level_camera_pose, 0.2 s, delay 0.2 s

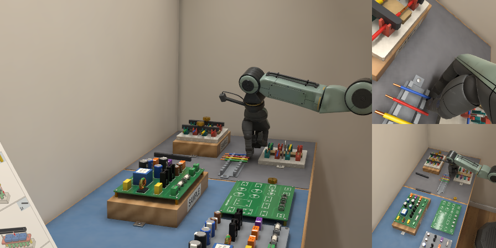R 227 446 1627, -8 96 -28, 38 29 88, 0, tips 19 49 148, 22 66 149, 8 53 84, -13 49 75. Base. Camera 1320, 0 21 98, 100 -2 0
R557612657492596472538529588000t500500500i500500500m500500500r500500500 B500500500

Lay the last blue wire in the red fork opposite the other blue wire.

R557605657495596472528528592000t502512496i502487495m500500495r500501496
